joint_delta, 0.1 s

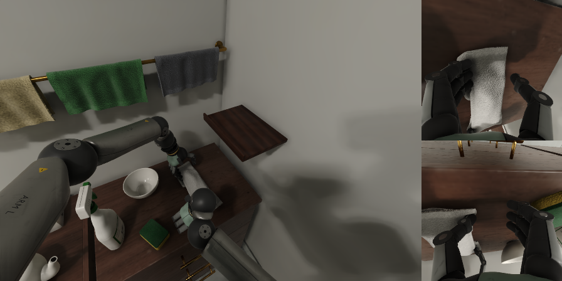R joints 5 -1 -45 109 53 -93 -125, 444 33 25, 24 25 -94, -48 87 11, 55, tips 0 -38 145, 23 35 146, 0 35 147, -23 35 147. L joints 82 7 -109 47 -54 14 -114, 689 33 38, 11 -28 -95, 34 -89 30, 70, tips 0 44 145, 23 -43 146, 0 -43 147, -23 -43 147. Torso joints 773. Base. Head -8 42. Camera 137 -12 706, 73 -10 -67, -14 -99 0

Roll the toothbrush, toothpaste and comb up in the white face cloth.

R497497504499500499497499t500501500i500500500m500500500r500500500 L504500501500496503500516t500507500i500489500m500489500r500492499
